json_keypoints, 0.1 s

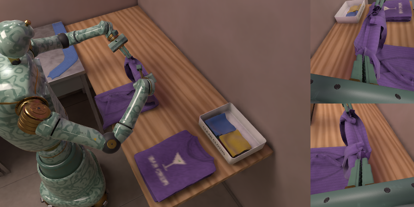R 592 -91 1055, 29 78 -56, 93 -9 37, 3. L 595 129 1053, 31 -77 -55, -92 -12 -36, 3. Base. Camera 248 -984 1984, 26 59 -77, 89 -45 -3
{"right": {"points": [557.5, -184.5, 1121.5, 581.7, -90.1, 1050.7, 603.2, -92.1, 1059.1]}, "left": {"points": [556.8, 221.8, 1119.6, 583.8, 127.7, 1049.1, 605.5, 130.5, 1057.6]}, "base": [0.0, 0.0, 0.000]}

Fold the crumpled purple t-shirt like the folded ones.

{"right": {"points": [555.9, -193.7, 1107.2, 575.7, -93.0, 1044.1, 593.8, -93.1, 1052.9]}, "left": {"points": [554.4, 230.0, 1106.4, 578.3, 130.2, 1043.5, 596.7, 131.0, 1052.5]}, "base": [-0.3, 0.0, 0.000]}
